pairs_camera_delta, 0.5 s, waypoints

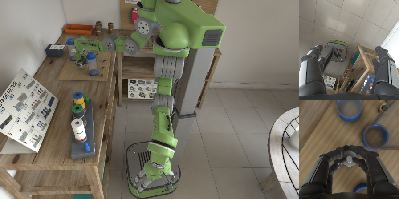R -586 -311 1609, -32 42 85, 78 -39 49, 0, tips 18 -7 145, 18 7 145, -18 16 147, -18 -14 147. L 20 321 749, -8 73 68, -92 22 -34, 126, tips 18 74 147, 18 -74 147, -18 -74 147, -18 74 147. Base. Camera 965, 8 -73 -68

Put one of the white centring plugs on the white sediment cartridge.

R: position x=+5 y=+4 z=-92 rotation rx=+1.8 ry=-5.8 rz=-9.2 thumb thumb_x=+0 thumb_y=+2 thumb_z=-1 index index_x=+0 index_y=-2 index_z=-1 middle middle_x=+0 middle_y=-5 middle_z=-1 ring ring_x=+0 ring_y=+6 ring_z=-2 | L: position x=+0 y=+1 z=+0 rotation rx=-0.1 ry=-0.1 rz=+0.1 | base forward=-1 left=+1 turn_left=+0.0
